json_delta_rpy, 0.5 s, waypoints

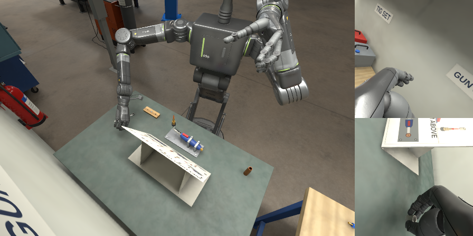R 520 -379 49, 33 -32 -89, 70 72 0, 9, tips 15 34 125, 21 59 126, 3 59 126, -13 52 121, -28 54 110. L 490 148 659, 76 -56 -31, -61 -79 -4, 96, tips 15 12 123, 21 -106 124, 4 -106 125, -13 -107 122, -28 -104 102. Base. Camera 916 159 878, -57 -25 -79, -42 91 1

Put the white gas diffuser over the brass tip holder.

{"right": {"position": {"x": -45.0, "y": 128.5, "z": 149.5}, "rotation": {"roll": 0.6, "pitch": 1.1, "yaw": 23.6}, "grip": 0.00, "thumb": {"thumb_x": -0.1, "thumb_y": 6.1, "thumb_z": -1.6}, "index": {"index_x": -0.3, "index_y": -3.2, "index_z": -0.9}, "middle": {"middle_x": 0.3, "middle_y": -3.4, "middle_z": -1.2}, "ring": {"ring_x": 0.0, "ring_y": -0.1, "ring_z": 0.0}, "little": {"little_x": 0.1, "little_y": 0.0, "little_z": 0.0}}, "left": {"position": {"x": -0.5, "y": 0.2, "z": 0.2}, "thumb": {"thumb_x": 0.0, "thumb_y": -0.1, "thumb_z": 0.0}}}
